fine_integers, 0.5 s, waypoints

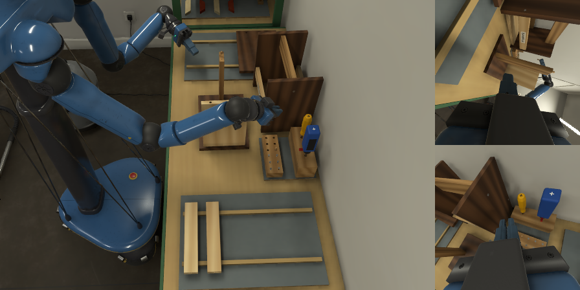R 752 -135 261, 65 48 -59, 52 -85 -10, 6. L 458 319 144, 59 -73 -35, 22 -27 94, 0. Base. Camera 526 -1026 1278, 1 59 -80, 100 -2 0
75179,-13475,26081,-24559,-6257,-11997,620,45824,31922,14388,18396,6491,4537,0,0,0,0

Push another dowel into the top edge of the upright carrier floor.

66836,-10308,33209,-24176,-7793,-12603,13,45792,31924,14413,18397,6493,4539,0,-10,7,1
